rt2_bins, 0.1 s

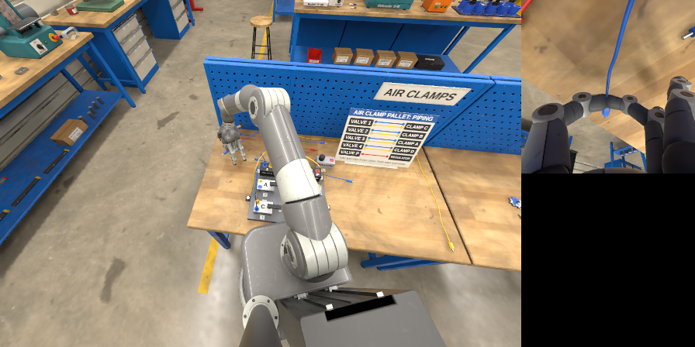R 695 197 52, -15 14 -98, -85 -52 5, 0, tips 0 -12 157, 30 104 173, 0 5 160, -30 92 178. Base. Camera 7 144 890, 51 -10 -85, -19 -98 0

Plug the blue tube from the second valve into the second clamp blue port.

0 127 128 132 128 130 130 255 128 128 128 128 128 128 128 128 128 128 128 128 128 128 128
